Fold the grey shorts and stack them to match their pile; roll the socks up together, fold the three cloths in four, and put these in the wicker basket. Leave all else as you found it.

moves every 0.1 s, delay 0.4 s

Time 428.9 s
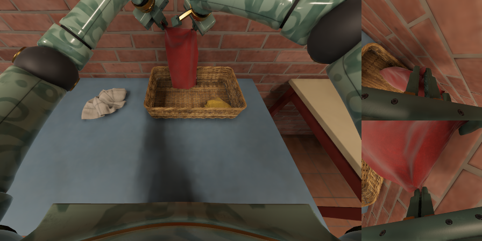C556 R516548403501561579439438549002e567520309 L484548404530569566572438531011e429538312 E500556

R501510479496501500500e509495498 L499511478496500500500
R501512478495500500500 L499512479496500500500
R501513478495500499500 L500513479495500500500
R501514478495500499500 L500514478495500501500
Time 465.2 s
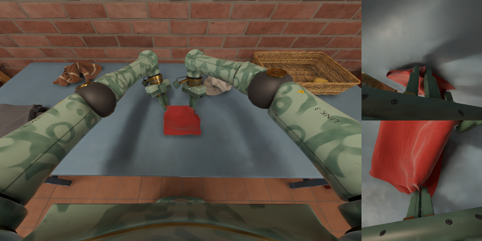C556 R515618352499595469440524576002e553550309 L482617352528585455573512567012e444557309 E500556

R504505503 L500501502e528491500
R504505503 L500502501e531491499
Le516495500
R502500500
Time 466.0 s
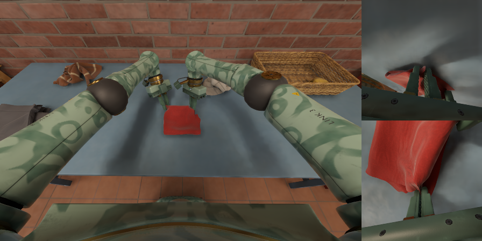C556 R515620353499595469440524576002e551551309 L482618353528585455573512567012e453554309 E500556

R502500500500500499510 L498499500500500501508
R502500500500500499508
hold
hold
hold
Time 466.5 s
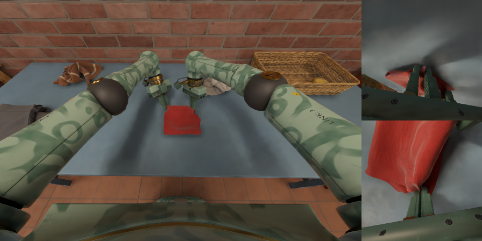C556 R515620353499595469440524576002e551551309 L482618353528585455573512567014e453554309 E500556

hold
R500499500500500500511 L500499499500500500510
L500499499500500500508
hold
hold
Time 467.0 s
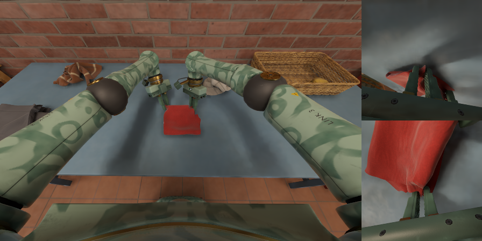C556 R516620353500595469440525576010e551551309 L482618353527585455573512567014e453554309 E500556

R500499499500500500511 L500500500500500500510
hold
hold
hold
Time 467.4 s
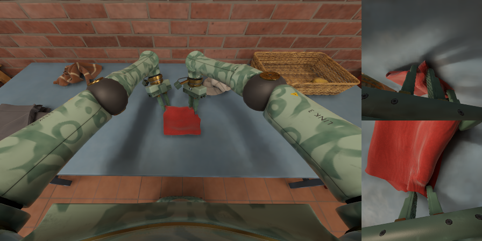C556 R516620353500595469440525576021e550551309 L482618353527585455573512567022e453554309 E500556

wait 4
R504493506501500500504 L499498500500501500504
R507487512 L499497500
R505490509
hold
hold
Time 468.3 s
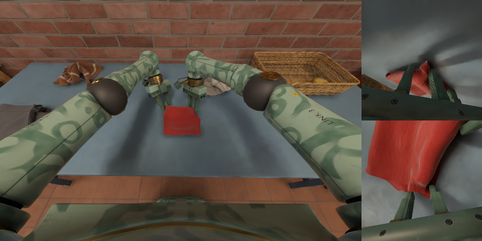C556 R516620353500595469440525576032e550551309 L482618353527585455573512567032e453554309 E500556

hold
hold
R500499500
hold
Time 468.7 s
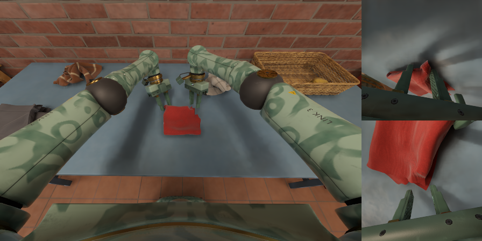C556 R518617356500595469440524576036e547550309 L481618353527585455573512567036e453554309 E500556

hold
R501496500502500500508 L500497502502500500508e473510501
R502493500504500500500 L498492501505500500500e449519500
R503491500504500500500 L495490499507500500500e450517497
R503490500505500500494 L496488500509499499494e463511496
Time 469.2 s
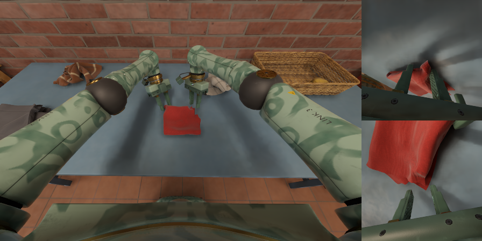C556 R518617357500595469440524576036e547550309 L481618353527585455573512567036e453554309 E500556

R504489500507500501500 L497487501510499499500
R505488500508501500500 L496486501511499501500
R505487497506505500500 L495486499509494504500
R504488495504509499504 L495488497506489506504
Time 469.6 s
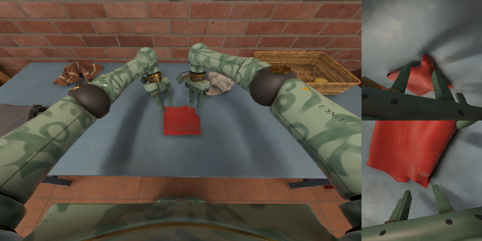C556 R519614357500596474440521577044e555547310 L481615353527588460574508567044e437559309 E500556

R505488493504511499500e520485499 L495488495504487507500
R505489490503511499504 L495488493503486508500
R506489487503511499500 L495488491503486508500
R505489485503511499500 L495489488503486508504
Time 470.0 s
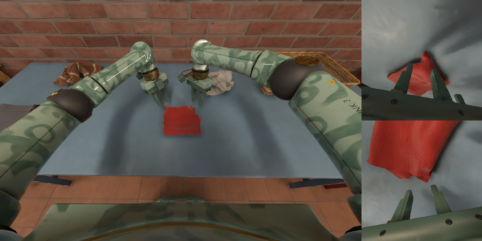C556 R520609357499599484442513581038e565543310 L479610354526593475570499571038e424561307 E500556

R505490484504510499500 L495490486503487508500
R505491482503510499504 L495490485503487508500
R506491480503511499500 L496491484503486508500
R505492479503511499500 L496492483503486508504
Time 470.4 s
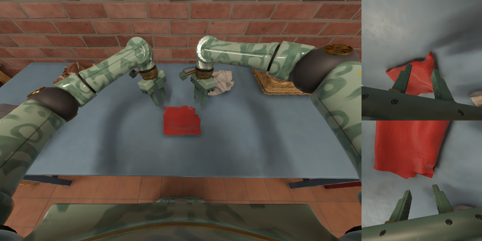C556 R522605353499599489457509590044e574537309 L477605352519597486554501584042e417558306 E500556

R504493479504511499500 L496493481503486508500
R504494478503511499505 L497494480503487508503
R504495474501511499500 L500495476501488505500
R504495470500511500503 L503495471500488502503
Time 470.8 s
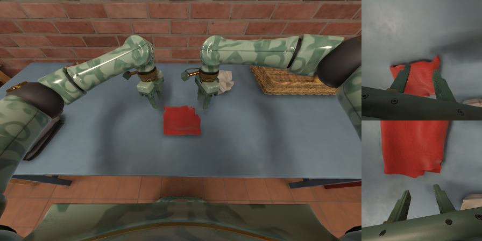C556 R524601345499600495472504596048e583531307 L475601345510599495536501593046e411554306 E500556

R503496465500511500500 L505496465500488500500
R502497466499510500500 L506497466499490500500
R501498479499506500500 L504499478499494500500
R501500493
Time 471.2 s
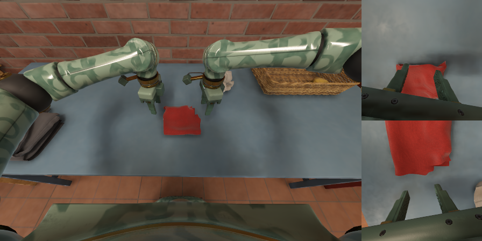C556 R526598334500600500491500600056e590525303 L474598335500600500514500599056e407547305 E500556

R500500499
hold
hold
hold
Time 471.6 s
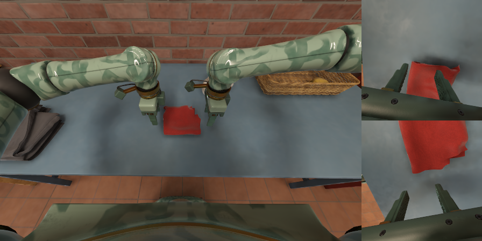C556 R527597323499600500502500600056e593522302 L475597324500600500502500600056e405545305 E500556

L501499500
hold
hold
R498501499e497497501 L502501499500500499500
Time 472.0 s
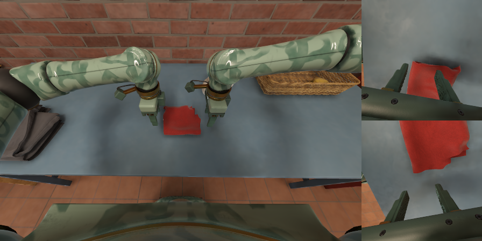C556 R527597323499600499502501600056e593522302 L475597324500600500502500600056e405545305 E500556

R490509498501500504500 L507509496501500496500
R481517496502500507497 L513517493501500493497
R479521495502500509500 L515521492501500491500
R480521495502500510500 L514521493502500490500
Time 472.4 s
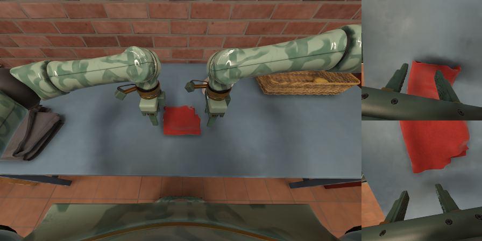C556 R527597323499600499502501600056e593522302 L476597324500600500502500600056e405545305 E500556

R483521496502500510500 L512521495502500490500
R486521497501500509500 L511522497502500491500
R490522498501500506500 L509522498
R493522499 L507522499500500498500
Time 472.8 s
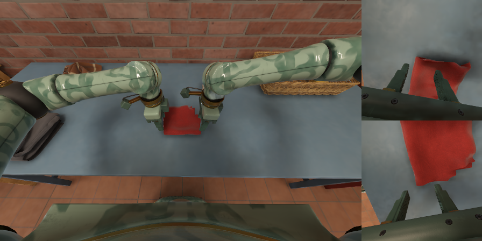C556 R519605321489599502502498600053e592527303 L481605321511599501502499600053e405552304 E500556

R495522499 L505522499e505518494
R496520500 L503521499
R498512500 L502512499
hold
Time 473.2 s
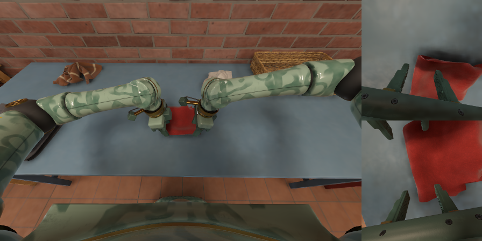C556 R513616320479598504502497600053e592539303 L486615320521598503502497600053e404564299 E500556

hold
hold
R500500499 L500500500
R500501499 L500501500
